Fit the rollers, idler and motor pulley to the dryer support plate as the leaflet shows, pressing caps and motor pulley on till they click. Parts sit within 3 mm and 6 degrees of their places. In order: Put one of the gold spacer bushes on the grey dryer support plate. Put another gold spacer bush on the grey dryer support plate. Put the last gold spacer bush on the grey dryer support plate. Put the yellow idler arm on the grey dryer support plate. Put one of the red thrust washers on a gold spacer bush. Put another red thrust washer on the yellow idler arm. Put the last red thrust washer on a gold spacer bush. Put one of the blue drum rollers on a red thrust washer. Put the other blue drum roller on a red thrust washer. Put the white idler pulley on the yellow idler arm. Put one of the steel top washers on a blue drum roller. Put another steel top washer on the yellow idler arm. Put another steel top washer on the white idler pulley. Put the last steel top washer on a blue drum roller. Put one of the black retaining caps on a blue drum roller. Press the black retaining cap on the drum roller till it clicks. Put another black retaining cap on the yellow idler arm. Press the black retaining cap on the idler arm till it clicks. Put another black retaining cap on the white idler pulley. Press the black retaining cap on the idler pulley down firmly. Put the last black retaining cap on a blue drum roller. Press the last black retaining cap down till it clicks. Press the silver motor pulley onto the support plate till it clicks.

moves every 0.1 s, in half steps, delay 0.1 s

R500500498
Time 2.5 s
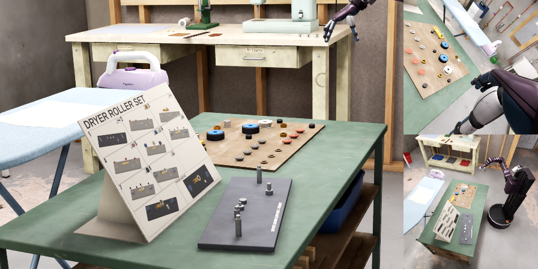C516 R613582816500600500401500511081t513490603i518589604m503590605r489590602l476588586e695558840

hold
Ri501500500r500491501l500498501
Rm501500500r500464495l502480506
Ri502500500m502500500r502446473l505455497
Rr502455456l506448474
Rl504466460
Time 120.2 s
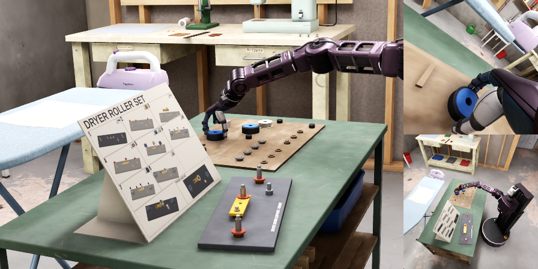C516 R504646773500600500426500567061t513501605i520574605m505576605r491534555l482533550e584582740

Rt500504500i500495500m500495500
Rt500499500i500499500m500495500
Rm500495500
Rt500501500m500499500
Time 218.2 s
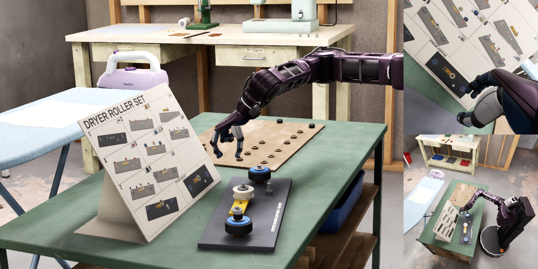C516 R511630665500600499406500535034t512516605i520563605m505563606r492533556l482533550e581584706

R522504609500532500500
R524506612500534500500
R528506612502534500500
R530504612502534500500
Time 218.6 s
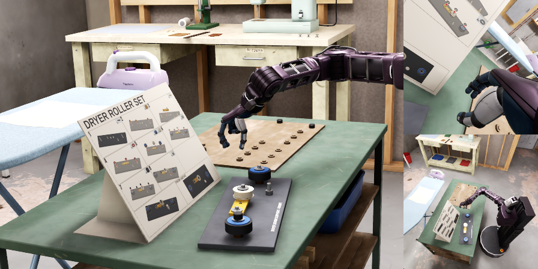C516 R515631689500600499417500556034t512516605i520563605m505563606r492533556l482533550e592585714

R532502608502534500500
R534504608500534500500
R536504606500532500500e537458520
R540504606502532500500
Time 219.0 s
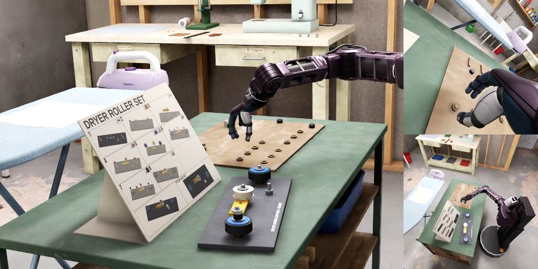C516 R522633713500600500434500575034t512516605i520563605m505563606r492533556l482533550e602586720

R544502607502534500500
R548508603500534500500
R550504603500534500500
R554502599502534500500
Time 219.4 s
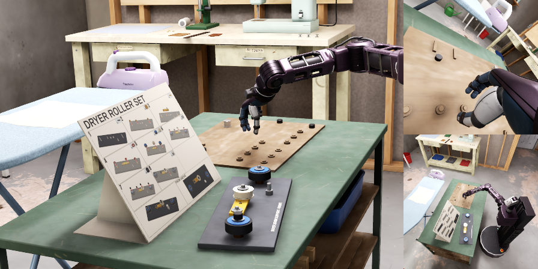C516 R531634735500600499454501589034t512516605i520563605m505563606r492533556l482533550e610581723

R559504597502534500500
R563504596502534500500
R565504594502534500500
R571504590500534498500
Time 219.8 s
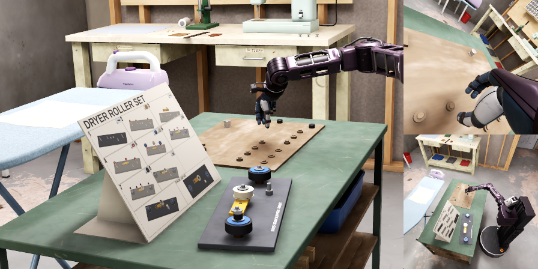C516 R543635756500600500477500597034t512516605i520563605m505563606r492533556l482533550e616582725

R575504586500532498500
R579504583502534500500
R582504579502534500500
R586504573502534500500
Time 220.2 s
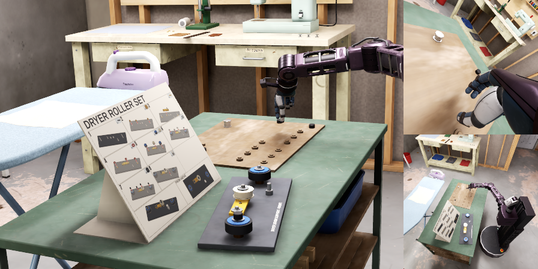C516 R559636775500600499501501600034t512516605i520563605m505563606r492533556l482533550e621583725

R588506567502532500500
R585512559502530500500
R573518546500526500500e508498502
R550524529500518500500e498494502
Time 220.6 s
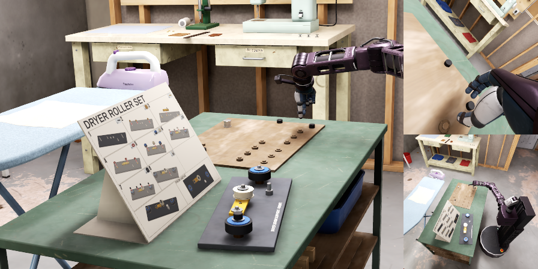C516 R577638790500600500524500597034t512516605i520563605m505563606r492533556l482533550e626583726

R529524516502510500500e496498502
R512516505
hold
hold
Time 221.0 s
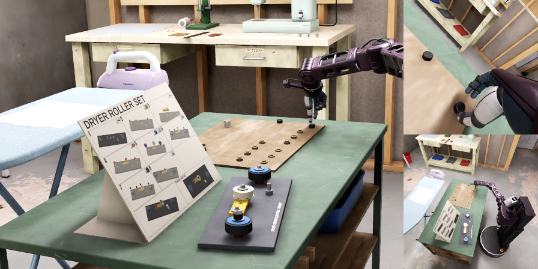C516 R584643794500600500533500595034t512516605i520563605m505563606r492533556l482533550e626583726

hold
R500498498
R500500498
R500512496
R500526494
R502526496
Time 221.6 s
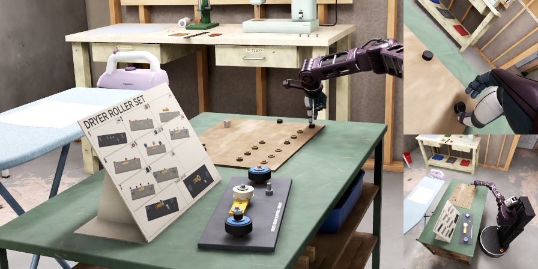C516 R584644794500600500533500595034t512516605i520563605m505563606r492533556l482533550e625583726

R502516498
R500506498
hold
hold
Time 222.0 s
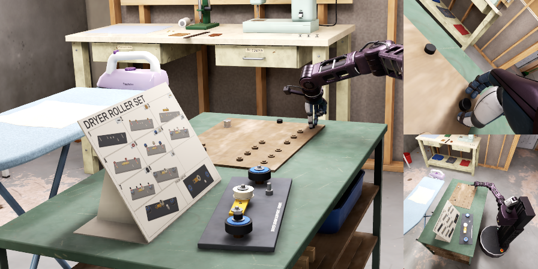C516 R584648794500600500533500595034t512516605i520563605m505563606r492533556l482533550e624584726

hold
hold
hold
R500498496
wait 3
Rt500505500i500495500m500494500
hold
R502500496t500506500i500495500m500494500
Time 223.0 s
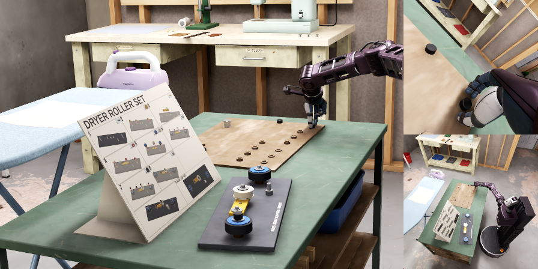C516 R584648794500600500533500595033t512517605i520562605m505562606r492533556l482533550e624584726

Rt500505500i500494500m500494500
Rt500505500i500495500m500494500
Rt500505500i500494500m500494500
Rt500505500i500494500m500494500
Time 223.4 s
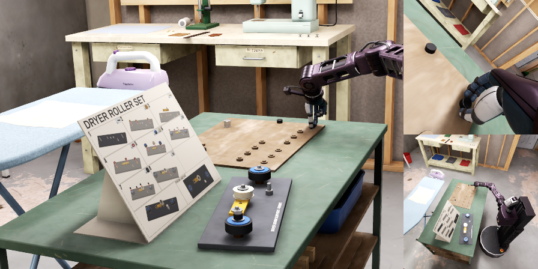C516 R585649794500600500533500595018t512524605i520555606m505554606r492533556l482533550e625584726

Rt500500499i500494500
Rt501505498i499498499m500498498
Rt501511496i499497498m500497497r500500498l500500498
Rt502516496i499497498m500496497l501500498
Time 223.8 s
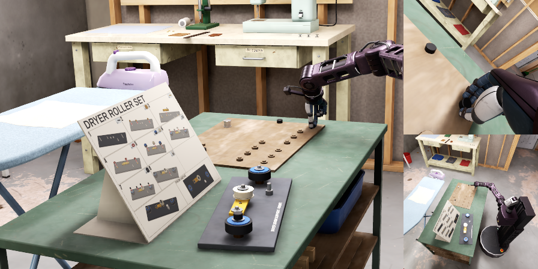C516 R585648794500600500533500595014t512523605i521551606m505550606r492533556l482533550e625584726

Rt501514496i499495498r500500497
R498486496t501511497m500495498l501501498
R492468496i498493498m500494498r500500498
R477452489500496500500r500500498l500500498
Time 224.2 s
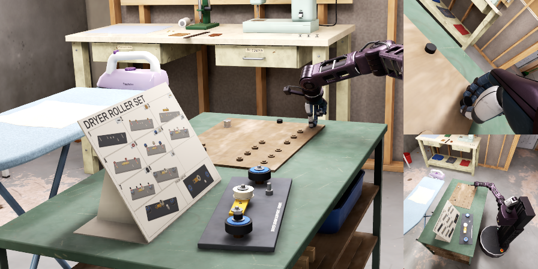C516 R584648794500600500533500595012t513527604i520553605m505551605r492533553l482533548e625584726

R455448475500488500500
R430454462500480500500t500510497r500500498l500500498
R413468449500472498500
R407480437500468498500i499493498r500500498l500501498
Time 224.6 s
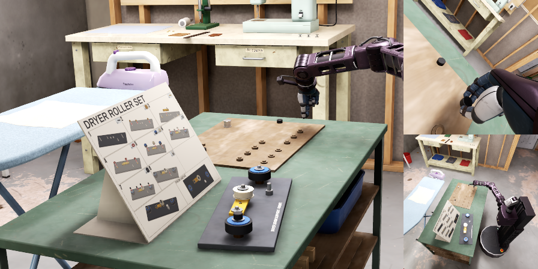C516 R576638790500600500525500597012t513527604i520553605m505551605r492533551l482533546e624582726

R410486429500468500500
R414488423500468502500
R420490419498468500500r500501499l500501499
R425490412498468500500
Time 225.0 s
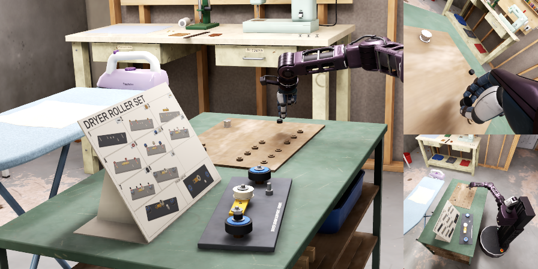C516 R556635776500600501502499600012t513527604i520552605m505551605r492533549l482534544e619581725

R429490408500468500500
R435490404500466500500
R439490402500466500500r500501499
R446488399498468502500
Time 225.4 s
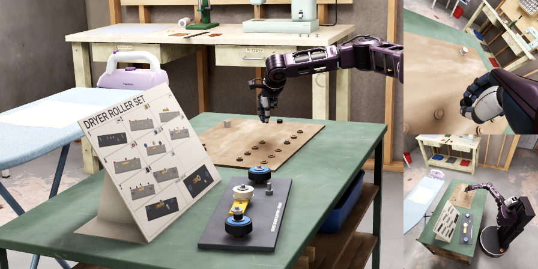C516 R541633757500600500479500598012t513527604i520552605m505551605r492534548l482535543e614580724

R450490397498468500500
R454490395500468500500
R458490393500468500500
R460488392498468500500
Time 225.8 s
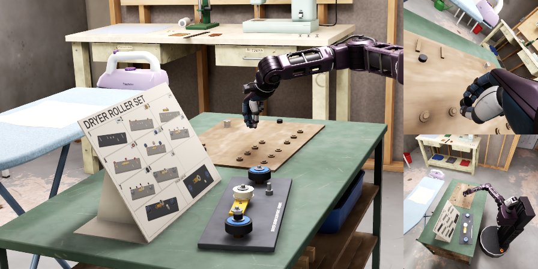C516 R530631736500600501456500590012t513527604i520552605m505551605r492535548l482535543e608580722

R462488390498468500500r500501499
R466490388500468500500
R470490388500466500500
R472490388498466500500
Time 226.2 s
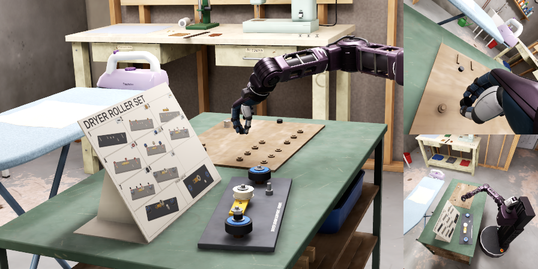C516 R522629713500600500437500578012t513527604i520552605m505551605r492536547l482535543e600580719

R476490386498468500500
R478490387500468500500
R480488387500468500500
R482490387500468500500
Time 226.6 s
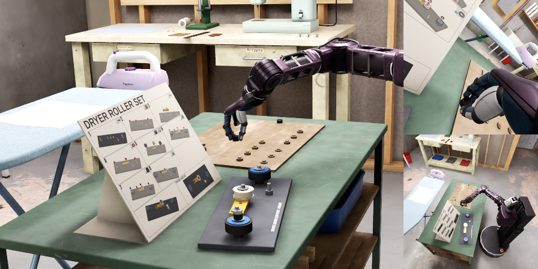C516 R516627690500600500420500560012t513527604i520552605m505551605r492536547l482535543e591580714

R482490387498468502500
R484490387498468502500
R489488383500466500500
R490490389500468500500
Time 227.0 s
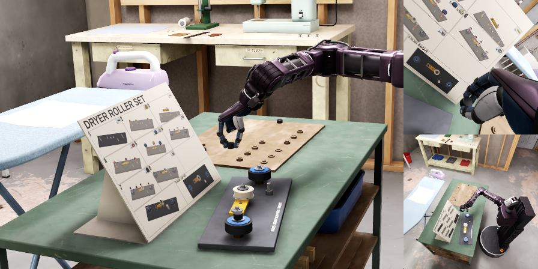C516 R512625666500600500408500540012t513527604i520552605m505551605r492536547l482535543e581580707

R492490401500472500500
R494494422500478500500
R497494442500484500500
R498496462498490500500
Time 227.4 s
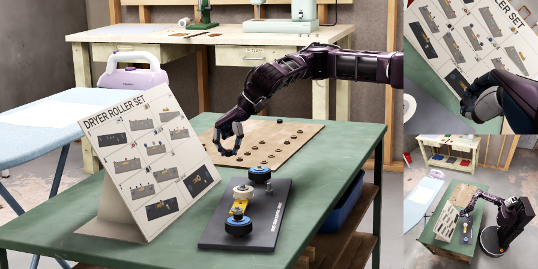C516 R510624646500600501402500521012t513527604i520552605m505551605r492536547l482535543e572580697

hold
hold
R502498498
hold
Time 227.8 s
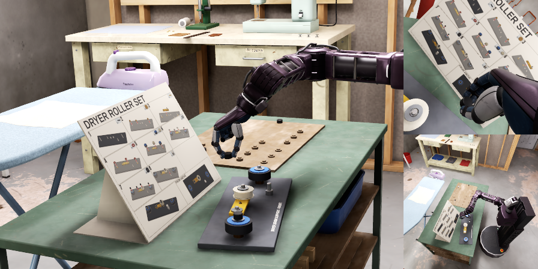C516 R510623641500600500401501516012t513527604i520552605m505551605r492536547l482535543e570580695

hold
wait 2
B500499501
B497492509
B492479523
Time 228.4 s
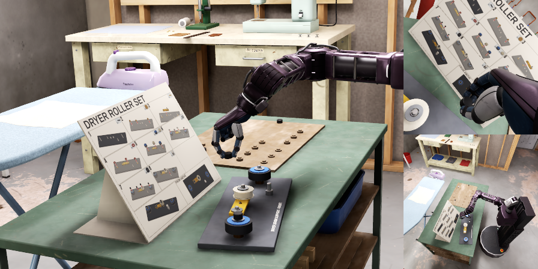C516 R510623641500600500401500516012t513527604i520552605m505551605r492536547l482535543e570580695

B486464538
B483453549
B482449555
Rt499510497 B482450555
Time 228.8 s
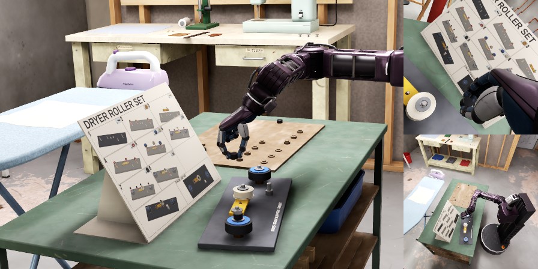C516 R514623640500600500400500506012t513527604i520552605m505551605r492536547l482535543e569580700

B484456548
B487466536
B492480521
hold
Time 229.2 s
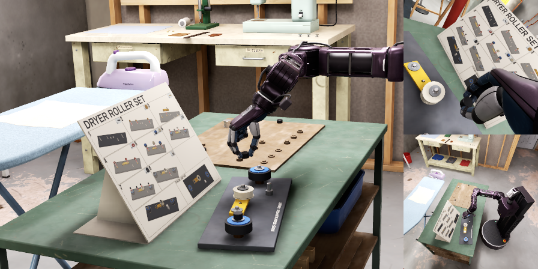C516 R520623640500600499400500492012t511527604i520552605m505551605r492536547l482535543e565580706

hold
hold
hold
Rt502510497
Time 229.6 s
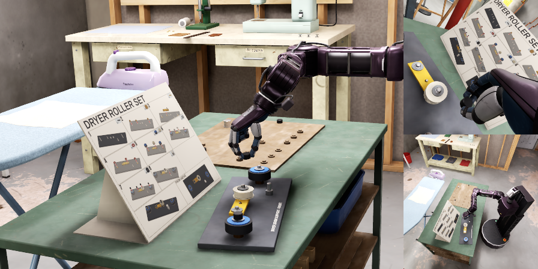C516 R520623639500600500400500490012t511527604i520552605m505551605r492536547l482535543e565580706

hold
hold
R497502480
R492508459
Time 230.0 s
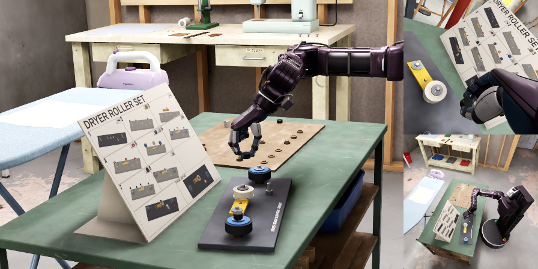C516 R520623639500600500400500490012t512526604i520552605m505550605r492536547l482535543e565580707

R488512435
R485516419
R481520407
R480522403
